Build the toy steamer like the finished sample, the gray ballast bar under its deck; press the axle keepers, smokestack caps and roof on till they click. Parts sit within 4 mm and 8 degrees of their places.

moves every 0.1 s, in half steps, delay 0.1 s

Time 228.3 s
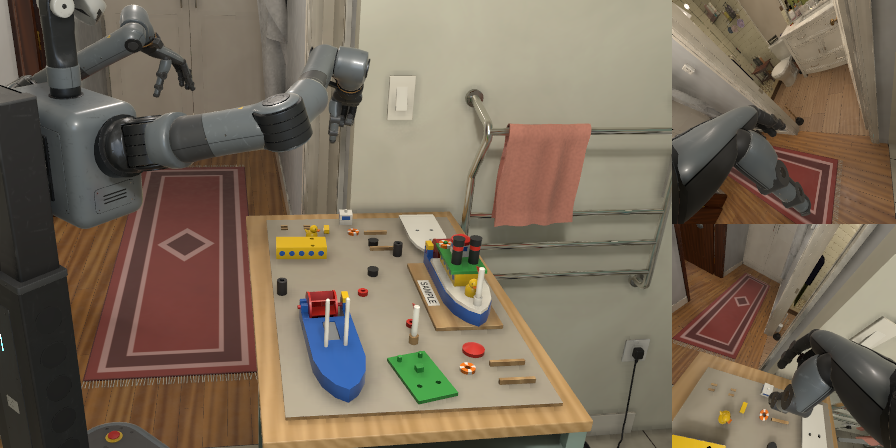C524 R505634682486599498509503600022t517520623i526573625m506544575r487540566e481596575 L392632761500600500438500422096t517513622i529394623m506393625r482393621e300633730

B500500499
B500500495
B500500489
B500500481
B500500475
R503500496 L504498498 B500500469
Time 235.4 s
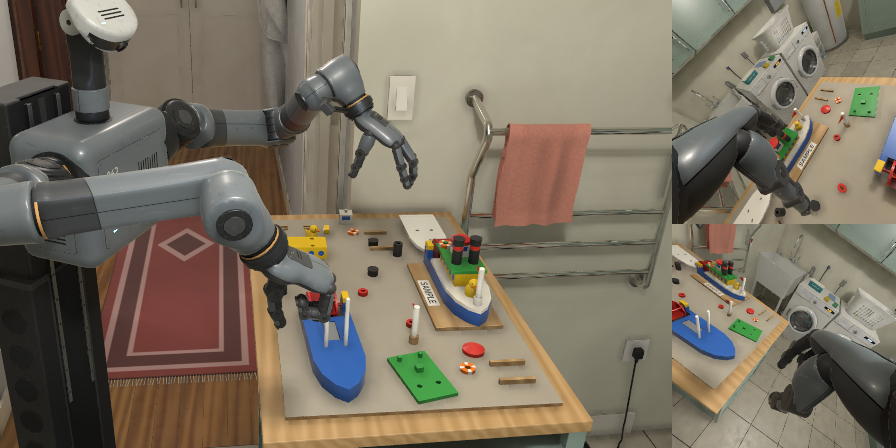C524 R493634472494599513597503524022t517520623i526573625m506544575r487540566e384596459 L530632606500600500405500532096t517513622i529394623m506393625r482393621e470633682

hold
hold
hold
hold
Lm500503500
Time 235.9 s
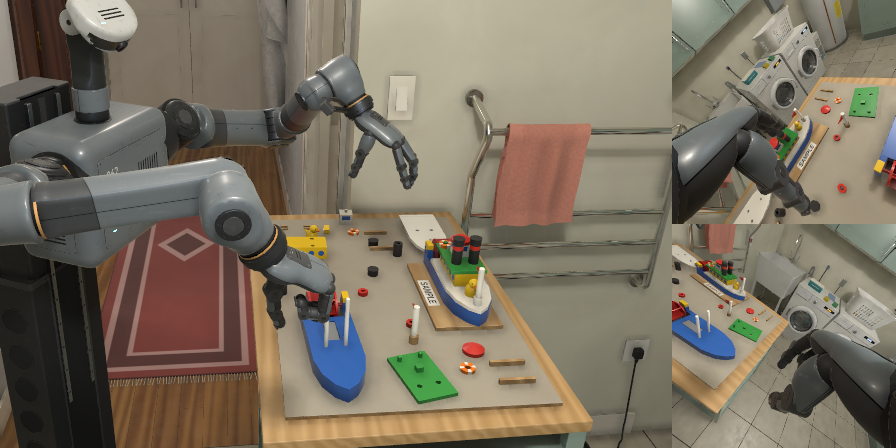C524 R493634472494599513597503524022t517520623i526573625m506544575r487540566e384596459 L530632606500600500405500532096t517513622i529394623m506393625r482393621e470633681

Lm500519498r501513502
Lm500547484r504545493
Li500501500m500555461r505560469
Lm500538456r503546451
Lm500515469r501520456
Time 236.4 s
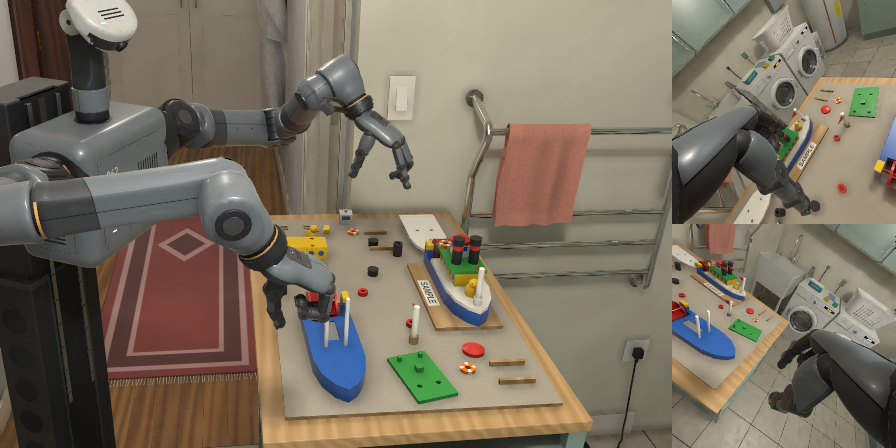C524 R493634472494599513597503524022t517520623i526573625m506544575r487540566e384596459 L530632606500600500405500532079t517513622i529395624m506442606r486440611e470633681

hold
hold
L501494493498486501500t500499500i500503501m500500499r500500497
L501488484496472502500t500494502i499512502r500500499
L503486479495466503500t500488502i499516501
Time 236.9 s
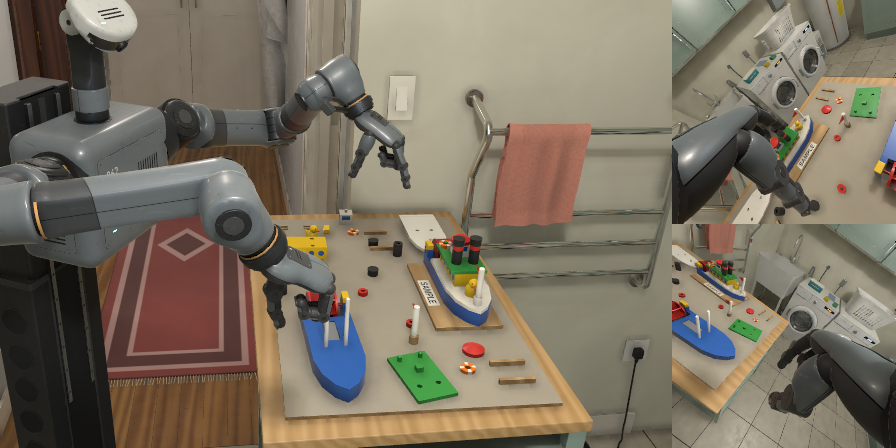C524 R493634472494599513597503524022t517520623i526573625m506544575r487540566e384596459 L530632605500600499404500528071t517513622i529396624m506456575r487460567e471632681

L503486479494466501500t500486501i499513500e522474480
L501486479494466501500t500489500i499510500e515464490
L500484482494466501500t500491499i499511500e516460488
L501484484494468501500t500489500i499512500e515464486
L501488484496470500500t500488500i499510500e514470484
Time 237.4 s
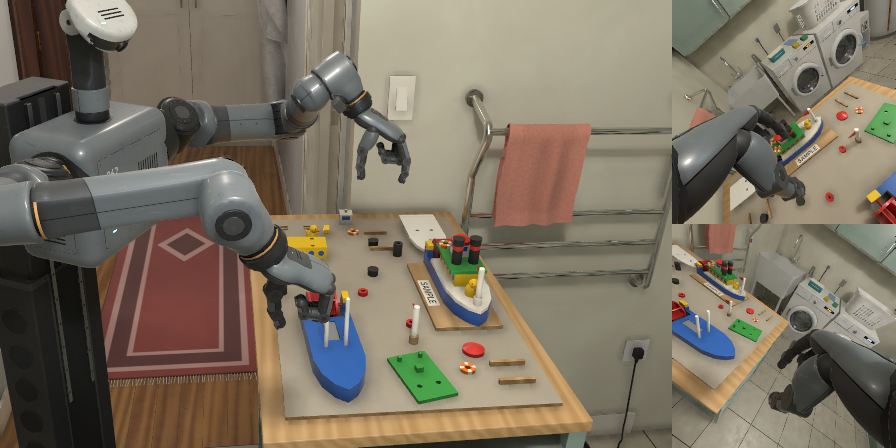C524 R493634472494599513597503524022t517520623i526573625m506544575r487540566e384596459 L531628599499600493400499496043t517496624i527417625m506456575r487460567e476625675

L501492488497480499500t500489500e510478488
Lt500502500i500501500e505494493
Lt500493499i499512498m500500498r500500498
Lt500501500i500501500m500500499r500500499
Lt500496500r500500501
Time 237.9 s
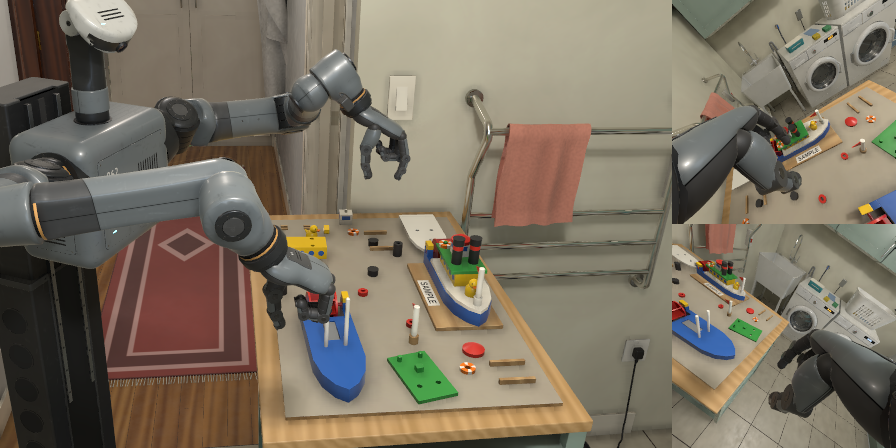C524 R493634472494599513597503524022t517520623i526573625m506544575r487540566e384596459 L531626597500600491402499481026t517485624i526429625m506456575r487460566e478621673

Lt500498500m500500501r500500501 B500500505
Lt500497500 B500500516
B500500530
R503500505 L501502506 B500500542
B500500552
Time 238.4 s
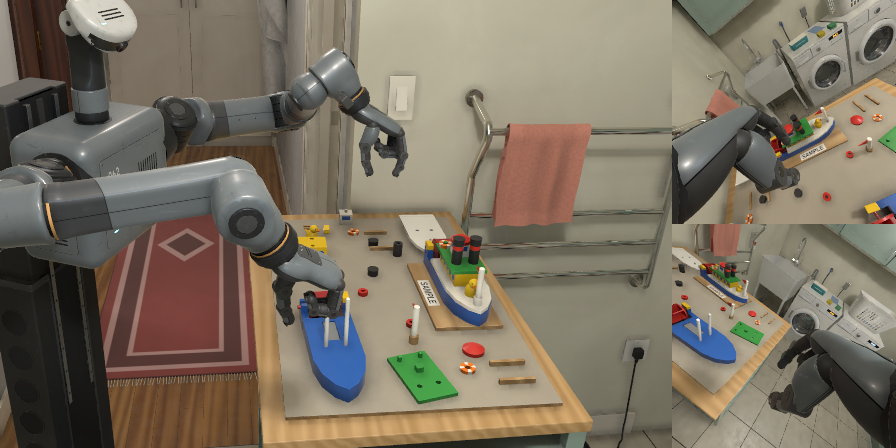C524 R498634477493599513596503528022t517520623i526573625m506544575r487540566e390596460 L530626603501600491403499477022t517480624i526428625m506456575r487460567e475621677

B500500560
R501498502 L499500503 B500500567
B500500572
L498498501 B500500575
B500500576
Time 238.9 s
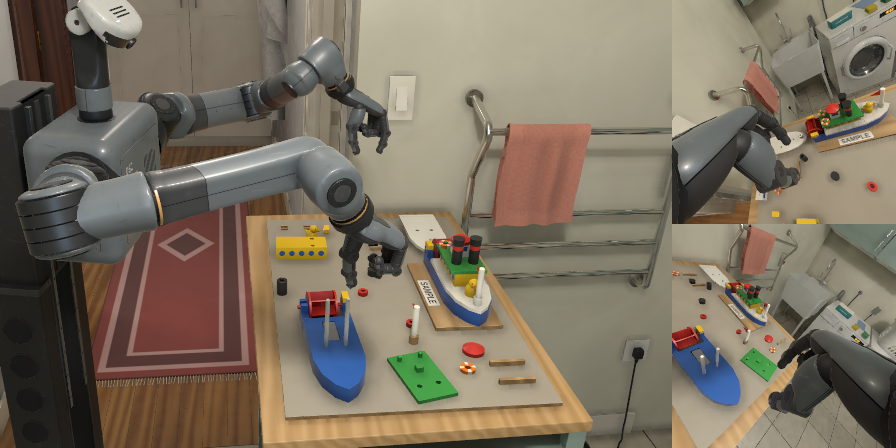C524 R521634508490599511587503550022t517520623i526573625m506544575r487540566e420596466 L523626638503600491411499455022t517480624i526428625m506456575r487460567e451621697

B500500575
B500500573
B500500568
B500500560
B500500551
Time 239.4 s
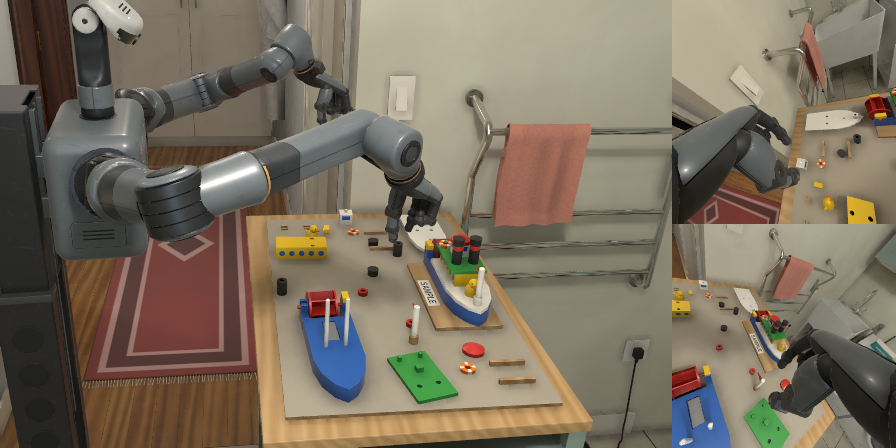C524 R537634551488599507569503572022t517520623i526573625m506544575r487540566e452596482 L503626677505600492427499432022t517480624i526428625m506456575r487460567e418621713

L501500497 B500500541
R498500496 B500500530
B500500518
R500500496
R500500496 L502498495
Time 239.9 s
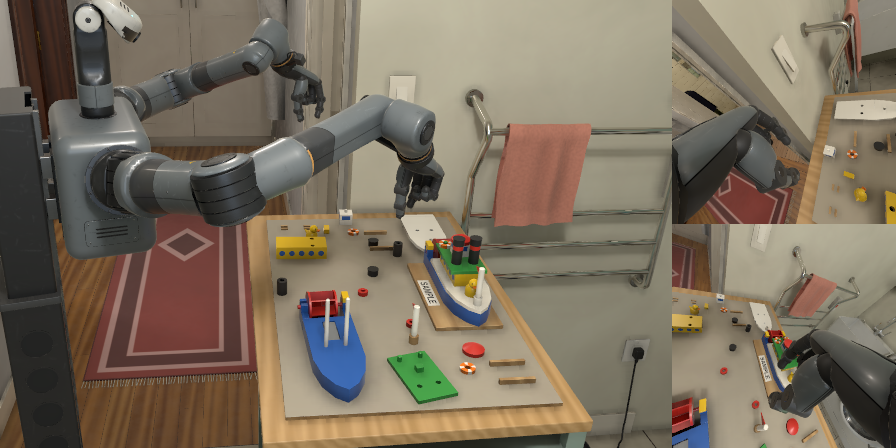C524 R541634574487599505558503581022t517520623i526573625m506544575r487540566e467596494 L489626694506600493437499422022t517480624i526428625m506456575r487460567e399621717

hold
hold
R500500500
hold
hold
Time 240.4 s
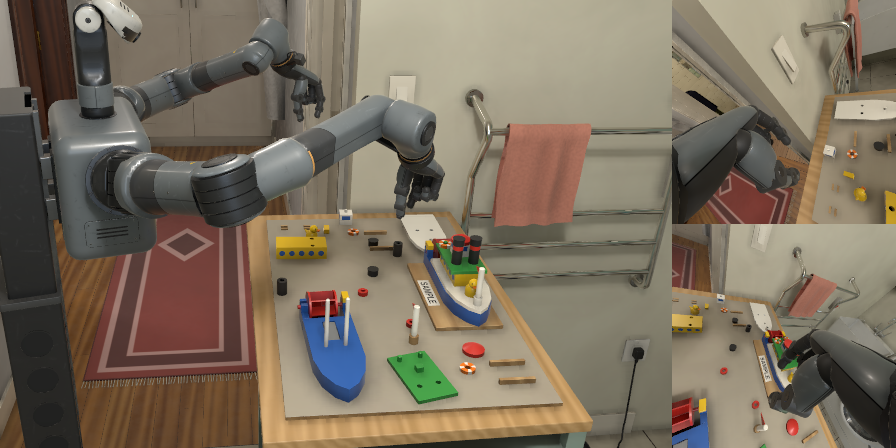C524 R541634573487599506558503581022t517520623i526573625m506544575r487540566e466596493 L489626693506600493437499422022t517480624i526428625m506456575r487460567e400621717

L500500500
hold
hold
L504524496499490498500e496488502
L509550491496478497500e495482503
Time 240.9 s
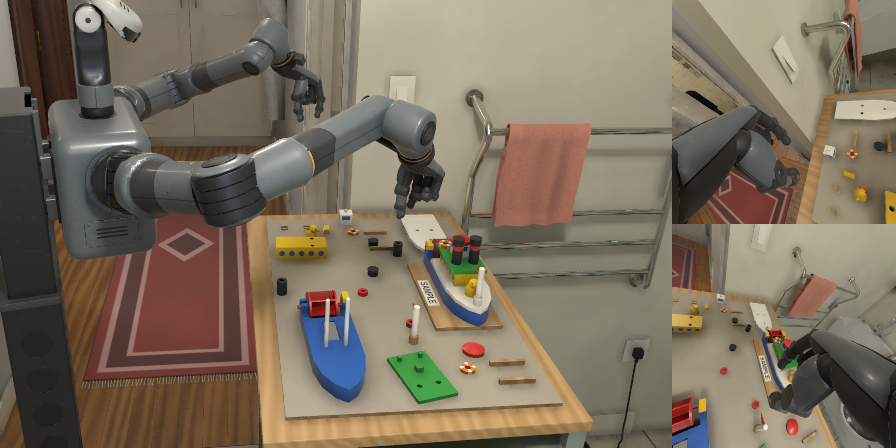C524 R541634573487599506558503581022t517520623i526573625m506544575r487540566e466596493 L489626693506600493437499422022t517480624i526428625m506456575r487460567e400621717

L510568488496472496500e498492501
L512576488496468496500e512512496
L513580485497468495500e520512495
L513580485497468495500e525514492
L513578487497466495500e528532488
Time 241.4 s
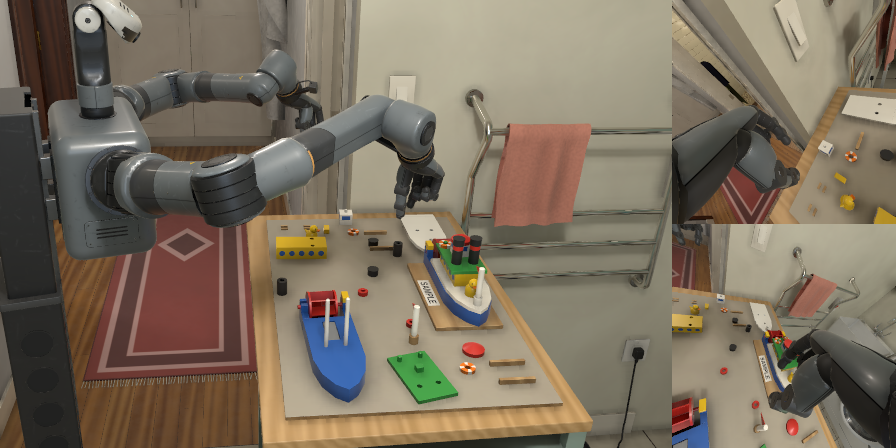C524 R541634573487599506558503581022t517520623i526573625m506544575r487540566e466596493 L492645690512599492460498408022t517480624i526428625m506456575r487460567e401620717

L513580485497466495500e530528488
L513582485497468495500e530516488
L514578484496468493500e530526485
L514578484498466492500
L513580485499466494500
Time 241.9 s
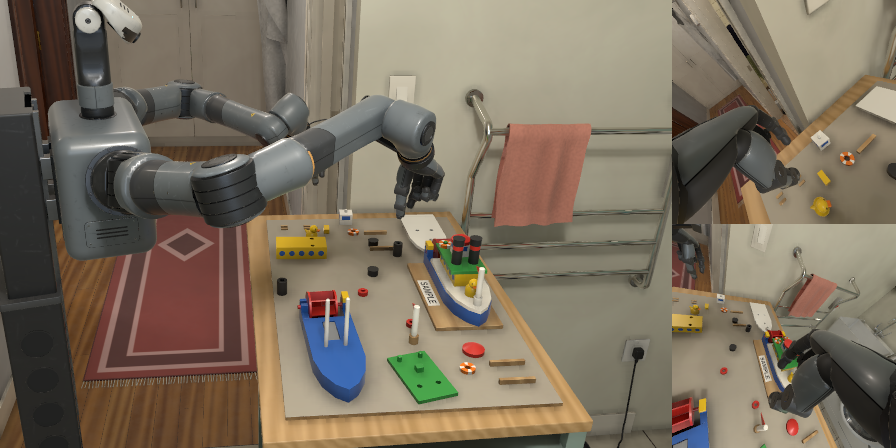C524 R541634573487599506558503581022t517520623i526573625m506544575r487540566e466596493 L496667686519598494491496401022t517480624i526428625m506456575r487460567e409627713

L513578485499468494500
L513576485499468494500
L510566488500472496500e525532474
L507552492501480497500
L504528496501490497500
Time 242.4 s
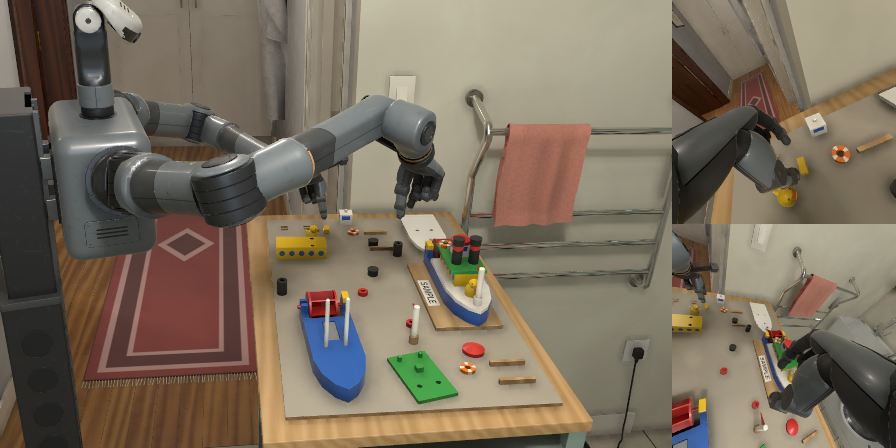C524 R541634573487599506558503581022t517520623i526573625m506544575r487540566e466596493 L500688682525597501521495402022t517480624i526428625m506456575r487460567e417640705

hold
hold
hold
hold
Le502486504
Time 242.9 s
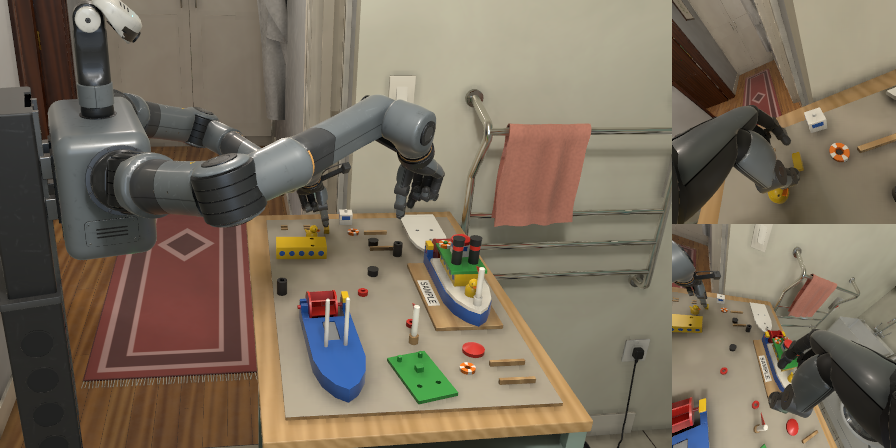C524 R541634573487599506558503581022t517520623i526573625m506544575r487540566e466596493 L501691681526597502525495403022t517480624i526428625m506456575r487460567e419641704

Le511458508
L500500500e514438511
L498500501e517432507
Le517430503
Le517430498
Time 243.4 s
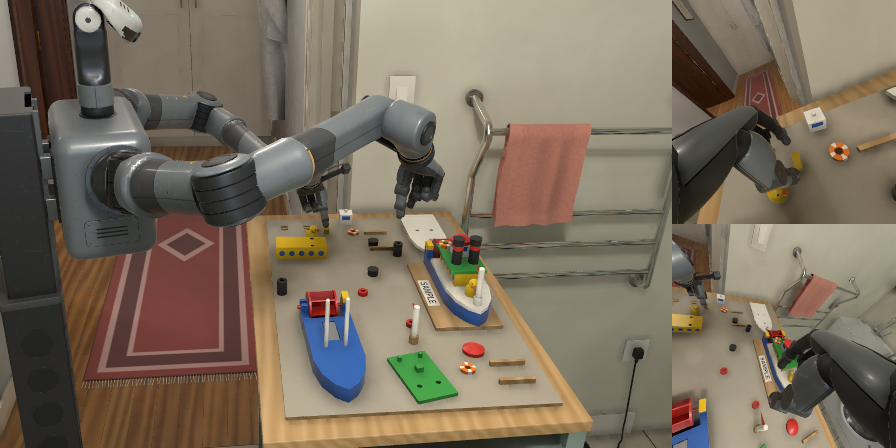C524 R541634573487599506558503581022t517520623i526573625m506544575r487540566e466596493 L501692681526597502525496403022t517480624i526428625m506456575r487460567e421630706

Le515430495
Re498496501 L498500501e517432489
Le517434485
hold
L500498500
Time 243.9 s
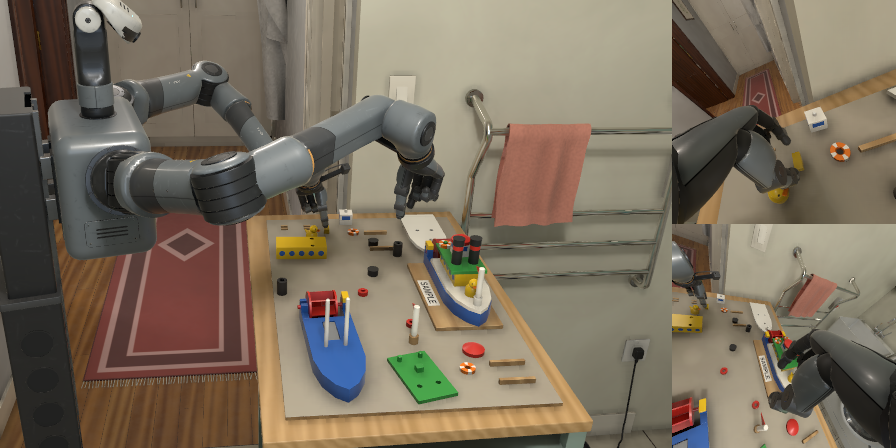C524 R541634573487599506558503581022t517520623i526573625m506544575r487540566e466595493 L501692681526596502525495403022t517480624i526428625m506456575r487460567e426611703

hold
hold
hold
L504512500498498501500e508502494
L509524500
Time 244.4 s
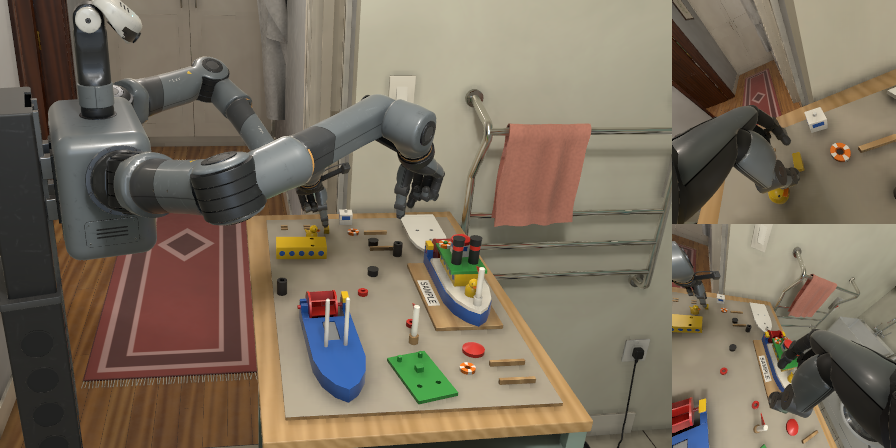C524 R541634574487599506558503581022t517520623i526573625m506544575r487540566e466595494 L501691681526597502525495403022t517480624i526428625m506456575r487460567e426610703

L509528500498498501500
L507524501
L505512502
L500504500
hold
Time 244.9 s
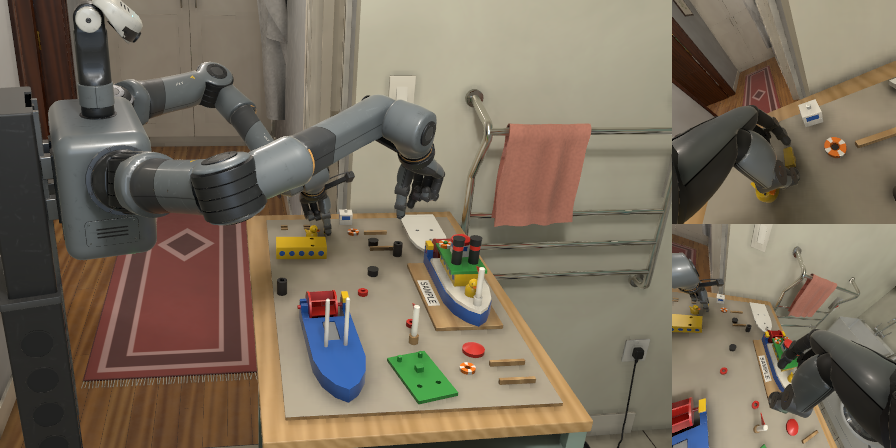C524 R541634574487599506558503581022t517520623i526573625m506544575r487540566e466595493 L503697681525597501527494404022t517480624i526428625m506456575r487460567e429613701

Lt500498500i500503500
Lt500495500i500506500
hold
Lt500496500i500506500
Lt500496500i500506500
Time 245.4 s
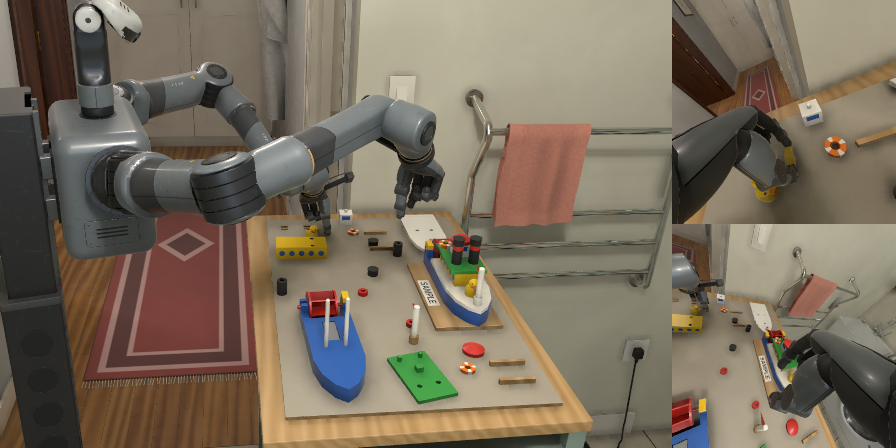C524 R541634573487599506558503581022t517520623i526573625m506544575r487540566e466595493 L502698681525597501527494404016t517476624i525433625m506456575r487460567e429613701

Lt499500500i500502500
Lt500496499i500505498m500500499r500500499
Lt501494499i500506498m500500497r500500497
hold
Lt501492498i499507498m500500497r500500497
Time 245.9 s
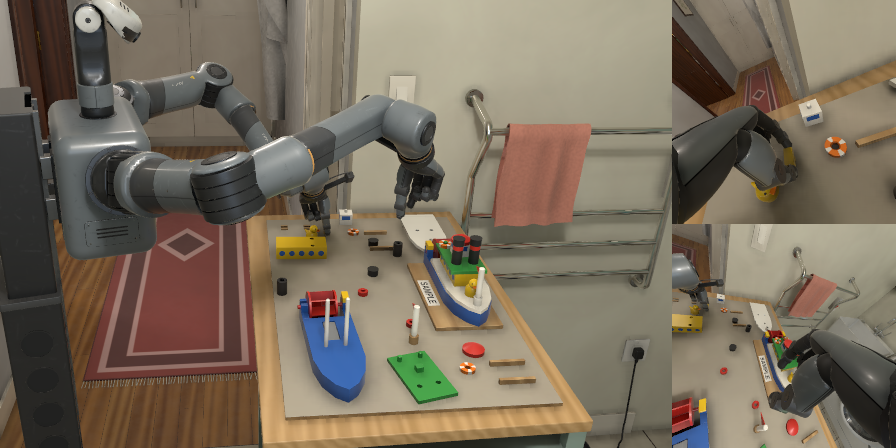C524 R541634573487599506558503581022t517520623i526573625m506544575r487540566e466595493 L502698681525597501527494404013t516476624i525436625m506456574r487460566e429613701

Lm500500497r500500497
Lm500500497r500500497
hold
L500498500t502493499m500500497r500500497
L500486500
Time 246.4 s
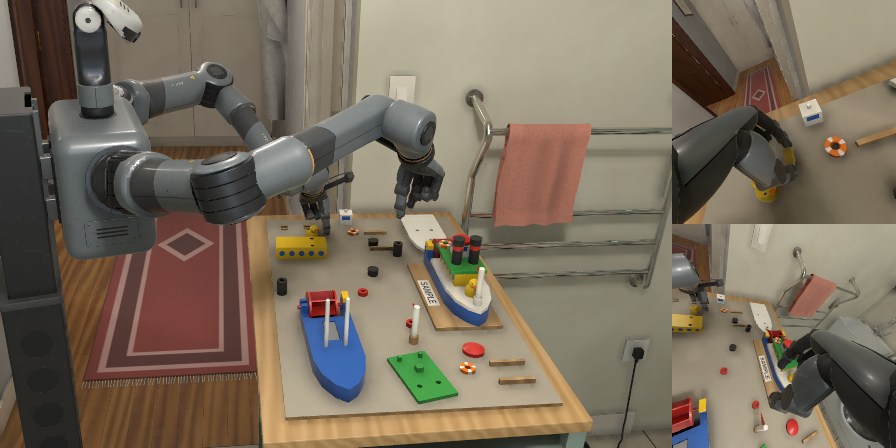C524 R541634573487599506558503581022t517520623i526573625m506544575r487540566e466595493 L502698681525597501527494404013t516475623i525435625m506456569r487460561e429613701

L500474500500502500500
L497470499500514500500m500499498r500499499
L494470496500528500500
L493472495500534500500e471474519
L493472495500534500500e472472516
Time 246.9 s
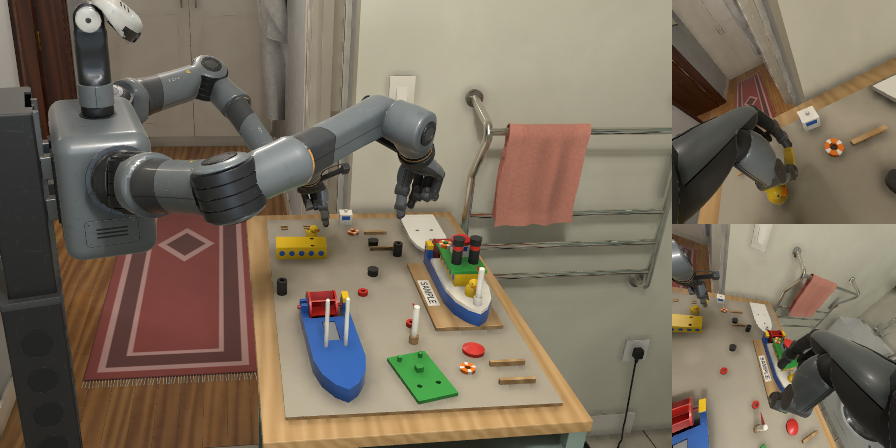C524 R541634573487599506558503581022t517520623i526573625m506544575r487540566e466595493 L502691681525597498513494401013t517475623i525436625m506455565r487459558e425609704

L495472494500534500500
L495474494500534500500
L493472495500534500500
L493474495500532500500
L496484497500518500500
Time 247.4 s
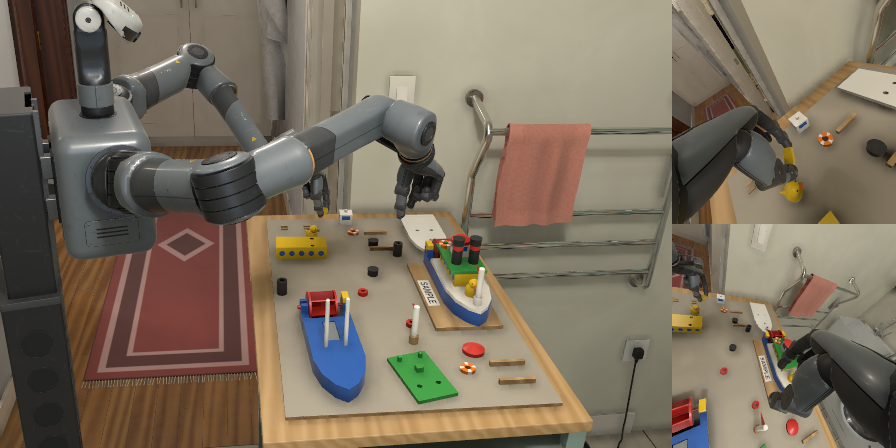C524 R541634573487599506558503581022t517520623i526573625m506544575r487540566e466595494 L500683679523597490480495402013t517475623i525436625m506455565r487459558e416603709

hold
hold
hold
hold
B500500499
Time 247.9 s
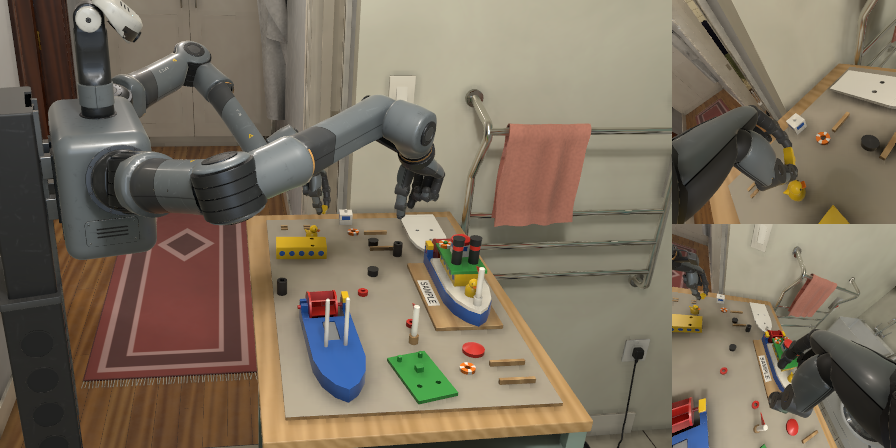C524 R541634573487599506558503581022t517520623i526573625m506544575r487540566e466595494 L500682679523597489475495403013t517475623i525436625m506455565r487459558e414602710

B500500493
B500500482
B500500469
R500500496 L502498495500502500500 B500500457
R499500494 B500500447
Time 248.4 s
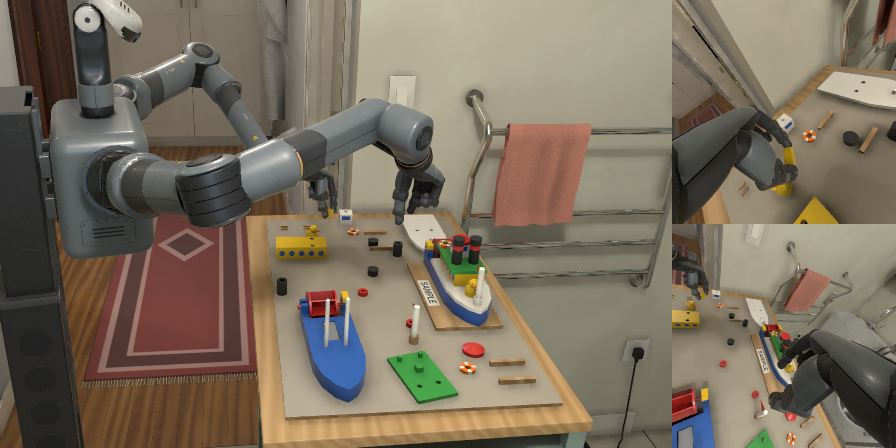C524 R540634564487599506563503577022t517520623i526573625m506544575r487540566e462595489 L505682671522597487469495405013t517475623i525436625m506455565r487459558e420602708

R499500494 L500500496 B500500439
B500500432
B500500427
B500500425
L499498498 B500500424
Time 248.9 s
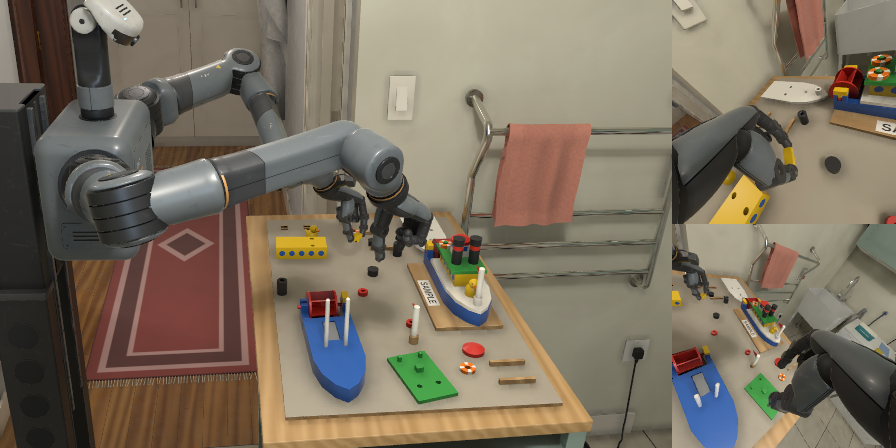C524 R528634524489599509580503559022t517520623i526573625m506544575r487540566e436595473 L522682636518597482446495416013t517475623i525436625m506455565r487459558e447602695

B500500425
B500500429
B500500435
B500500442
B500500451
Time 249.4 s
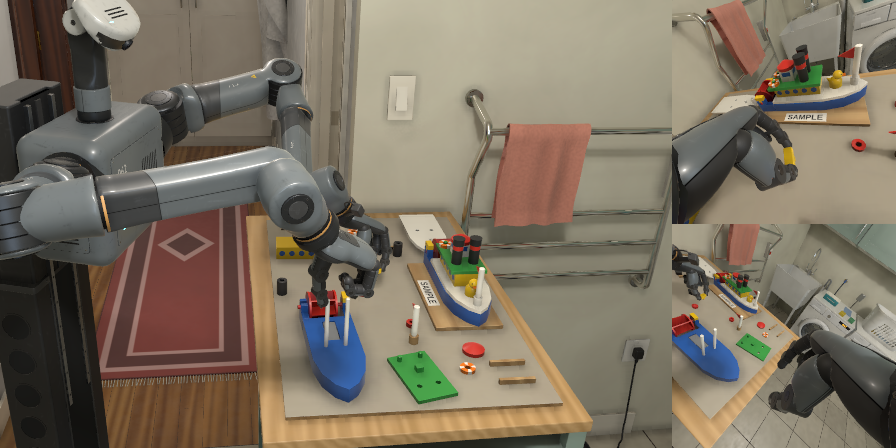C524 R505634486492599512593503535022t517520623i526573625m506544575r487540566e402595462 L530682596513597478425495434013t517475623i525436625m506455565r487459558e474602672

B500500462
L500500504 B500500474
R502500504 B500500486
R503498505 L501500506
hold
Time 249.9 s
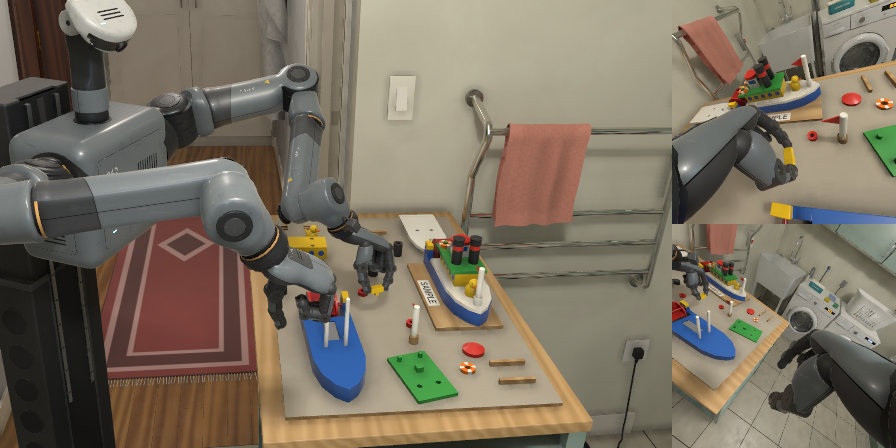C524 R493634472494599513597503525022t517520623i526573625m506544575r487540566e385595460 L529682579510597477418495442013t517475623i525436625m506455565r487459558e484602659

hold
R500500500
L499500498
hold
hold
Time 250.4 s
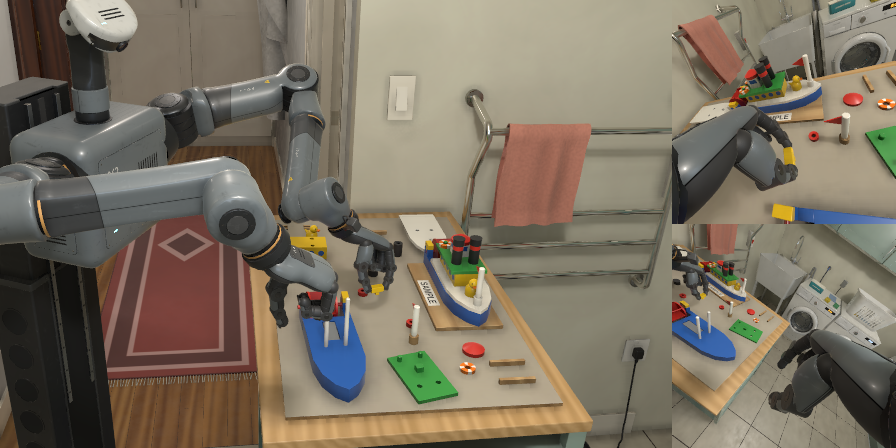C524 R494634473494599513597503525022t517520623i526573625m506544575r487540566e385595460 L530682580510597477419495442013t517475623i525436625m506455565r487459558e484602660

hold
L496498500500516500500
L493498499500532500500
L491498500500538500500
L491496500500538500500
L491496500500538500500
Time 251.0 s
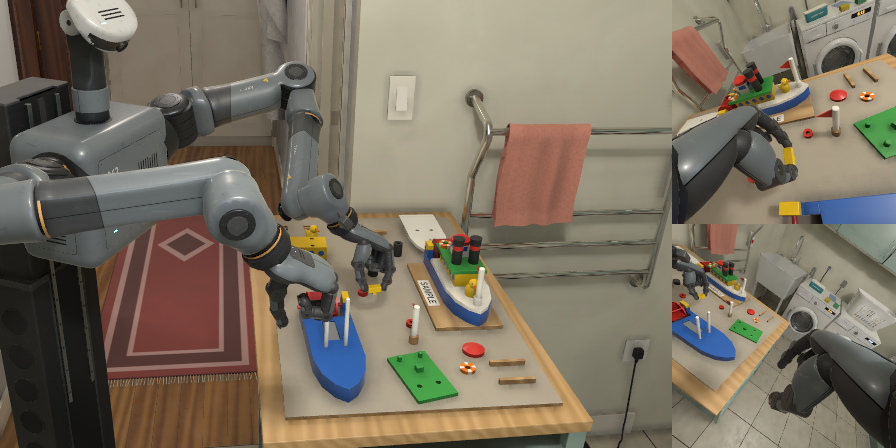C524 R494634473494599513597503525022t517520623i526573625m506544575r487540566e385595460 L528681580505597476409495459013t517475623i525436625m506455565r487459558e482602664

L491498500498538501500
L491498500498536501500e481490525
L493496499500536500500
L492496497500538500500
L490498498498538501500
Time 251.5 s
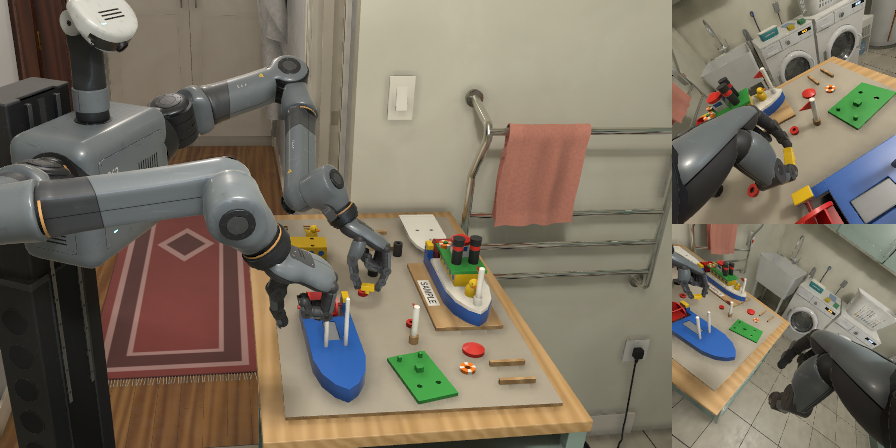C524 R494634473494599513597503525022t517520623i526573625m506544575r487540566e385595460 L526681580497597475400495494013t517475623i525436625m506455565r487459558e477600672

L491498500498536501500
L493496499500536500500
L492496497500536500500
L492498497500538500500
L493498499500538500500t503493499r500499500e494484501
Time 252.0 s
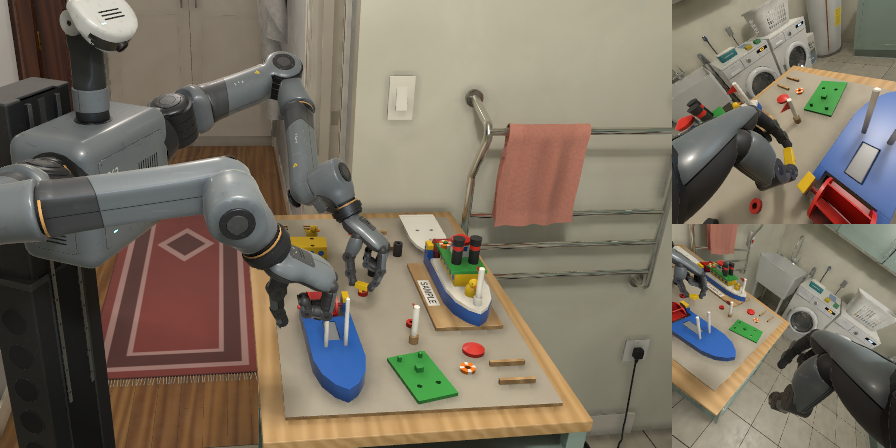C524 R494634473494599513597503525022t517520623i526573625m506544575r487540566e385595460 L523680579488597478404495529013t517475623i525436625m506455565r487459558e473599676

L493498499498536501500
L490496498500536500500
L490498498500538500500
L492496497500538500500
L492498497501538502500
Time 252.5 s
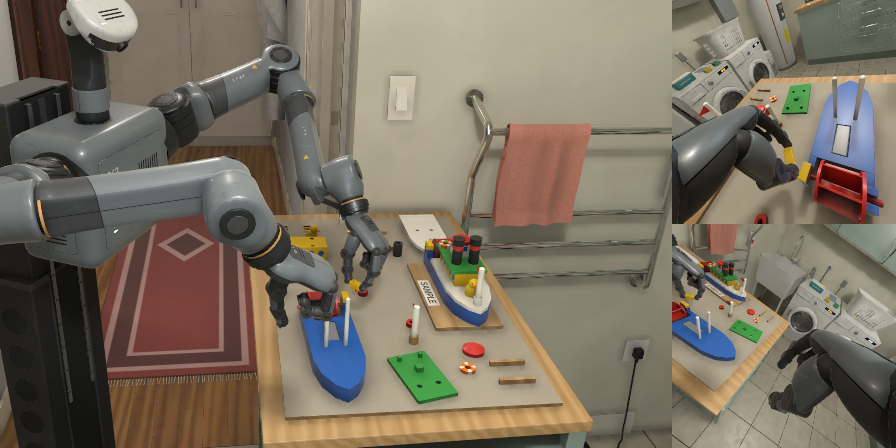C524 R494634473494599513597503525022t517520623i526573625m506544575r487540566e385595460 L520679579481597483421495561014t518475624i525436625m506455565r487458558e472595676

L490498498501538502500
L490498498502538499500
L490498498502538499500
L490496498500538500500
L488496499498538501500t500493498
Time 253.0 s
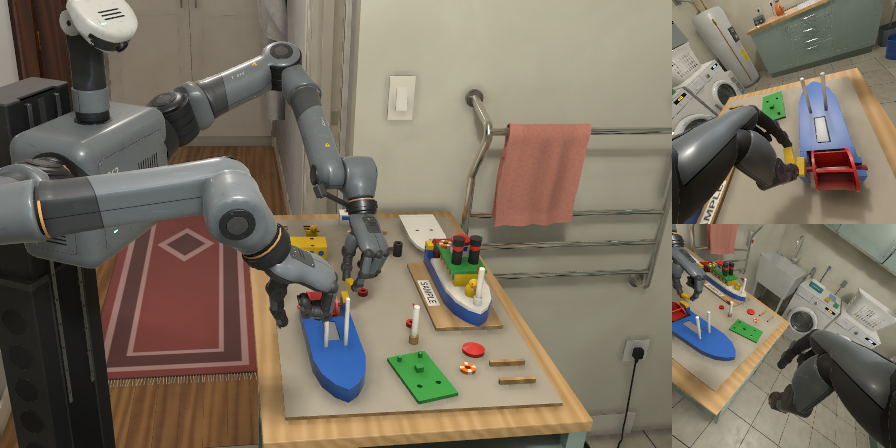C524 R494634473494599513597503525022t517520623i526573625m506544575r487540566e385595460 L518679579477597492447495585014t518475624i525436625m506455565r487458558e474593673

L488498499501538502500
L490498498501538502500
L491498496500538500500e516514483
L492498497500538500500e515510481
L490496498500538500500
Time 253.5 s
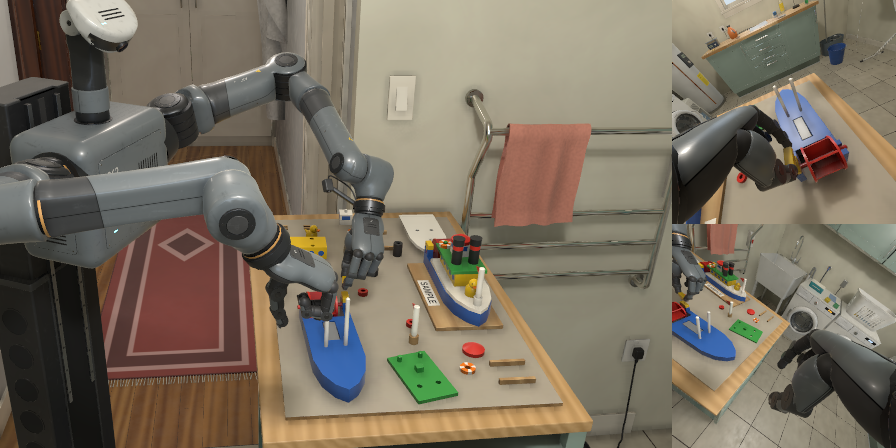C524 R494634473494599513597503525022t517520623i526573625m506544575r487540566e385595460 L515678578475597500481495598013t517475623i525436625m506455565r487458558e477598670

L490498498500538500500
L490496498500538500500
L490496498500538500500
L492498497500536500500
L489498496501536502500
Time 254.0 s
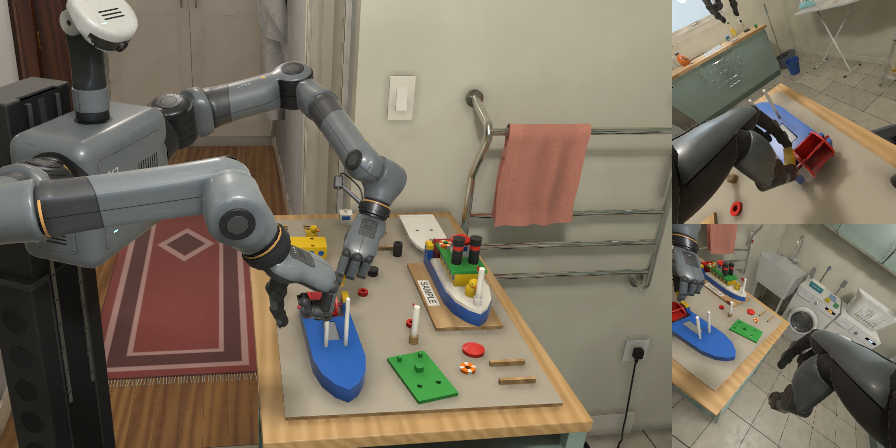C524 R494634473494599513597503525022t517520623i526573625m506544575r487540566e385595460 L512677578477597509517495598013t517475623i525436625m506455565r487458558e481602665

L489498496500538500500e514504471
L490496498500538500500
L490496498502536499500
L490498498502536499500
L490498498500538500500
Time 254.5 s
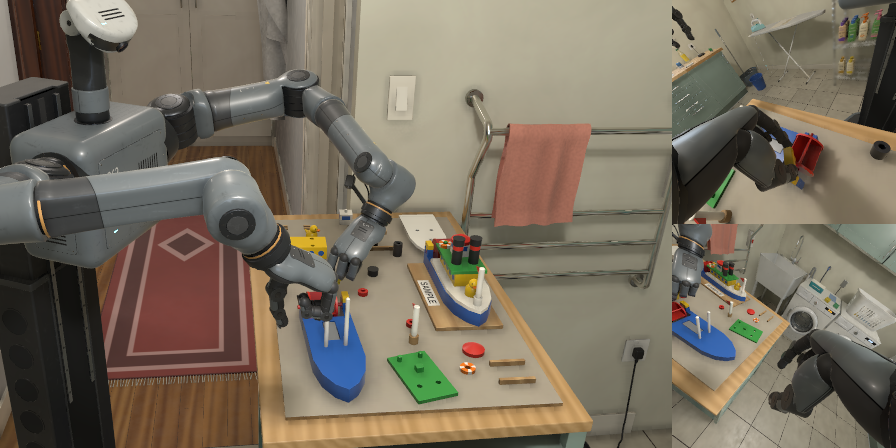C524 R494634473494599513597503525022t517520623i526573625m506544575r487540566e385595460 L510676578482597517551494586013t517475623i525436625m506455565r487458558e485605657

L490498498500538500500
L487498497501536502500e508500471
L487496497501536502500
L490496498500538500500
L490498498500538500500
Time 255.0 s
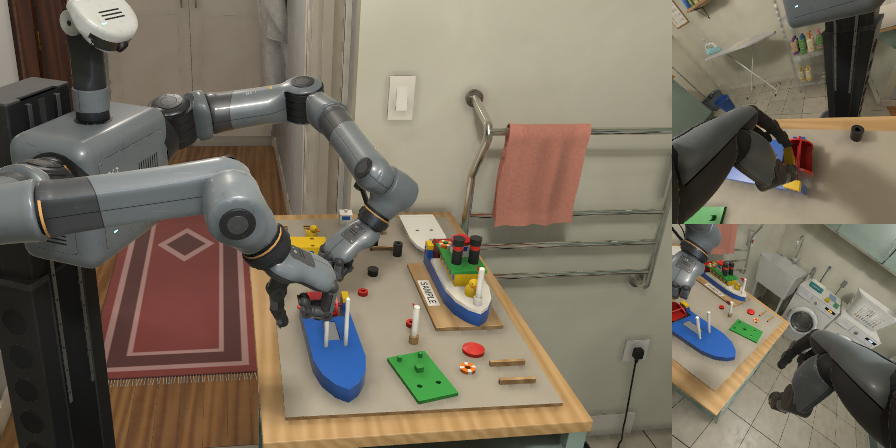C524 R494634473494599513597503525022t517520623i526573625m506544575r487540566e385595460 L507676577488597523578495563013t517475623i525436625m506455565r487458558e488606650

L488498499502536499500
L488498499502536499500
L488498499500538500500e504496476
L488498499500538500500e504494476
L490498498500536500500
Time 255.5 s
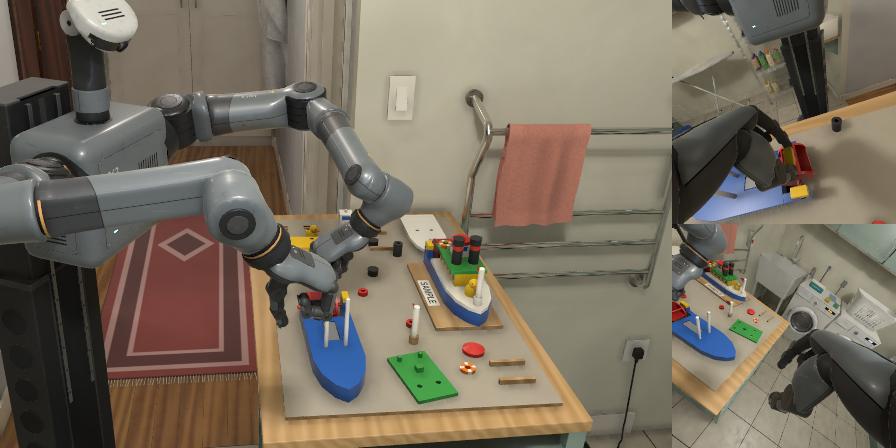C524 R494634473494599513597503525022t517520623i526573625m506544575r487540566e385595460 L504676577498597525595494531013t517475623i525436625m506455565r487458558e489607643

L487498497500536500500
L488498499500538500500
L488498499500538500500
L488500499502536499500
L488500499502536499500e500492482
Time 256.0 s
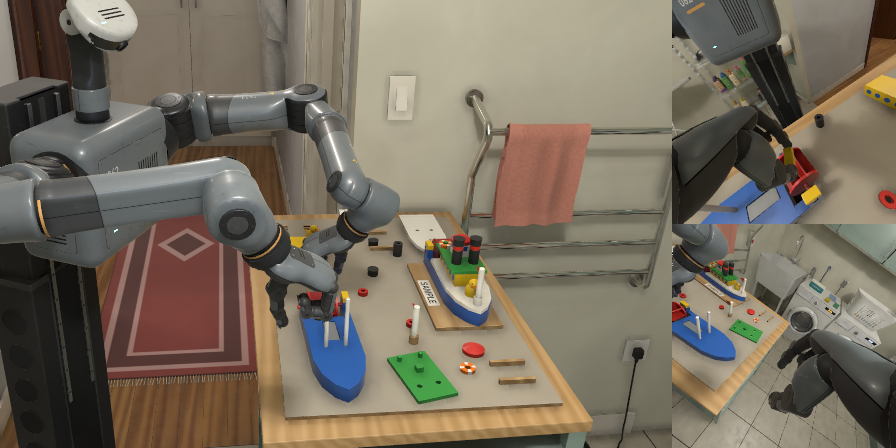C524 R494634473494599513597503525022t517520623i526573625m506544575r487540566e385595460 L501675577507597524600494495013t517475623i525436625m506455565r487458558e490607638

L488500499500536500500
L488500499501538502500
L489500501501538502500
L489500501500536500500e497478486
L489502501500534500500e496470484
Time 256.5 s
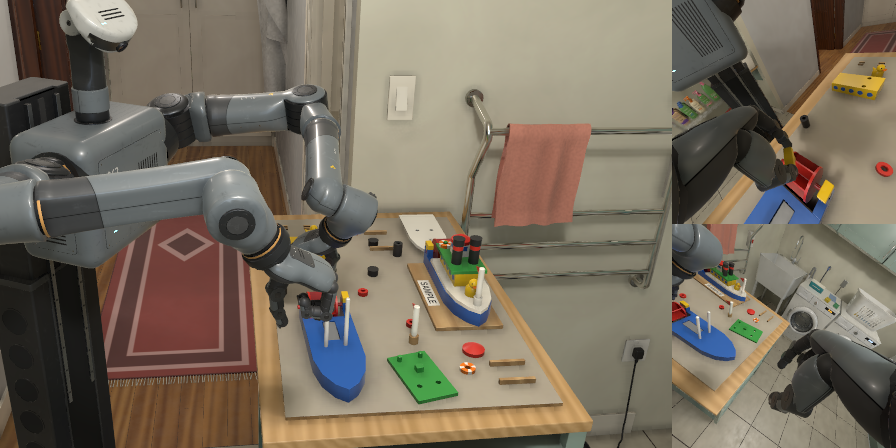C524 R494634473494599513597503525022t517520623i526573625m506544575r487540566e385595460 L499675576515597521592495460013t517475623i525436625m506455565r487458558e490607634

L493500499500520500500e497482490
L497500499500506500500
hold
hold
L496500500500516500500e498492496
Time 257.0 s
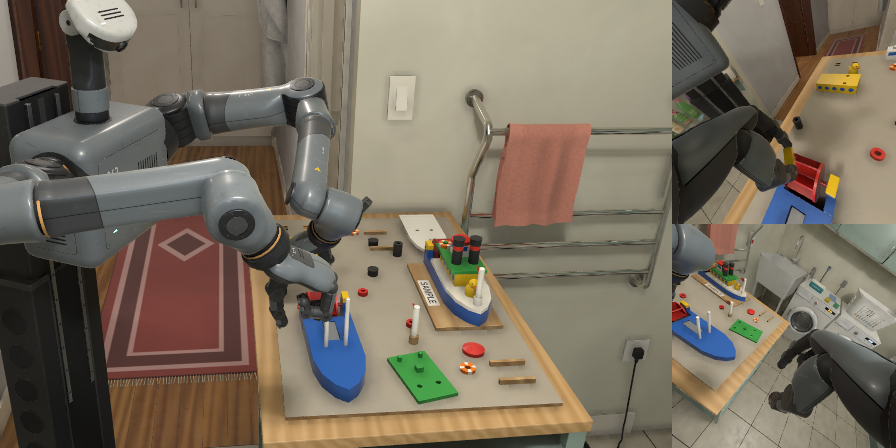C524 R494634473494599513597503525022t517520623i526573625m506544575r487540566e385595460 L497675576518597518584495446013t517475623i525436625m506455565r487458558e489602632

L491502500500532500500e495474489
L488502499500536500500e495476489
L488502499500538500500e497490495
L489504501500538500500e497488495
L492504502500536500500e493472490
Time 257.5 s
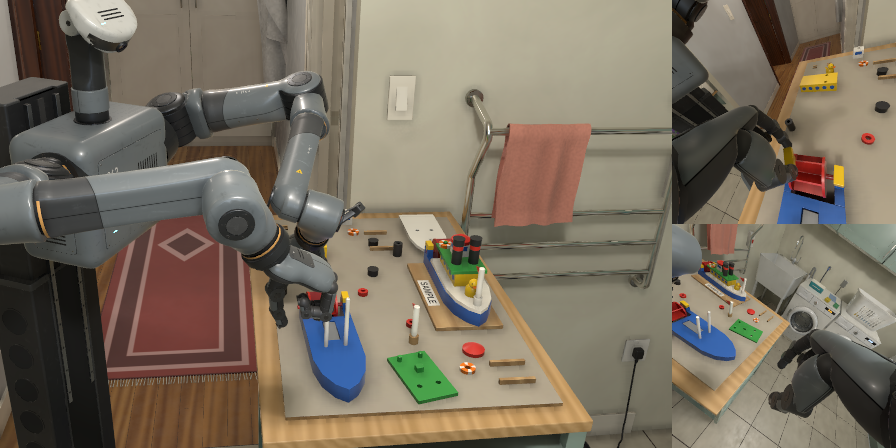C524 R494634473494599513597503525022t517520623i526573625m506544575r487540566e385595460 L495676576522597512567494426013t517475623i525436625m506455565r487458558e488599630

L490508503500536500500e494476492
L487512500500534500500e497492495
L486530498500522500500
L486544498
L491532500500502500500
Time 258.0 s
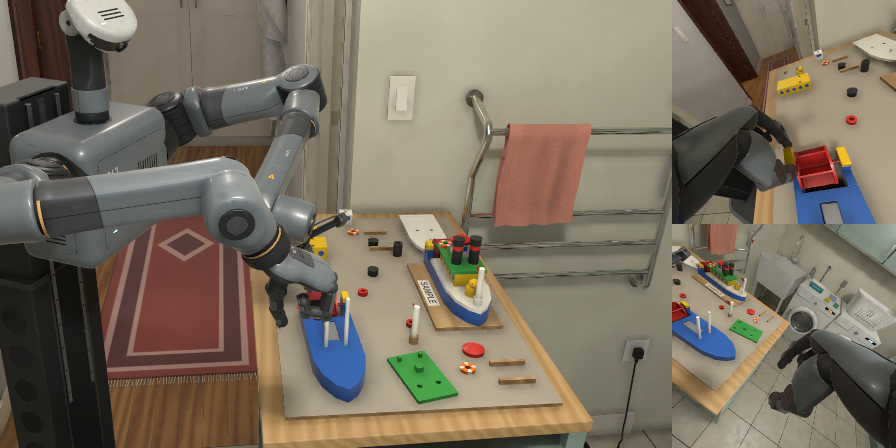C524 R494634473494599513597503525022t517520623i526573625m506544575r487540566e385595460 L492680576525597505541494409013t517475623i525436625m506455565r487458558e488596628

hold
hold
hold
hold
hold
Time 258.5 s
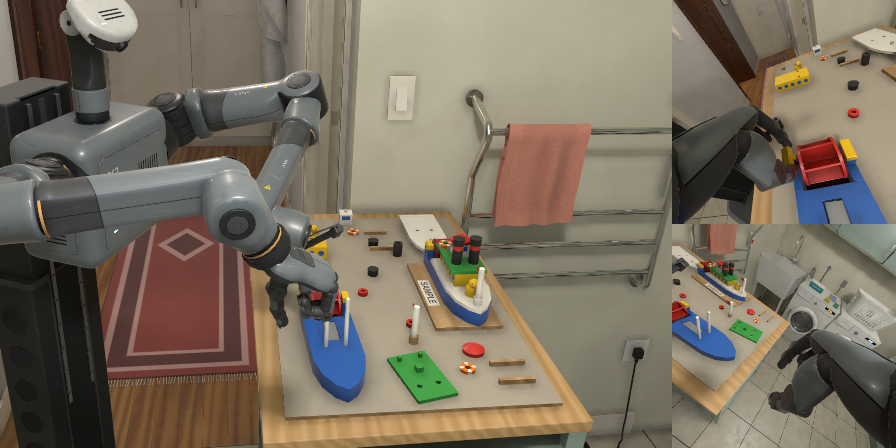C524 R494634473494599513597503525022t517520623i526573625m506544575r487540566e385595460 L491684575525597505540494409013t517475623i525436625m506455565r487458558e488598627

L502504499
L504508498499500503500
L504508498
L504508498499502503500
L502508499
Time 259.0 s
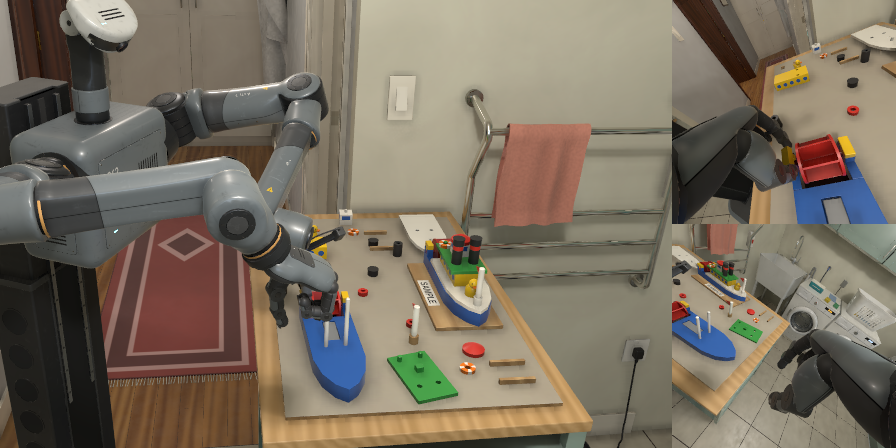C524 R494634473494599513597503525022t517520623i526573625m506544575r487540566e385595460 L492685575524597504540494409013t517475623i525436625m506455565r487458558e488599627

L500508500
L500508500
L500508500
hold
hold
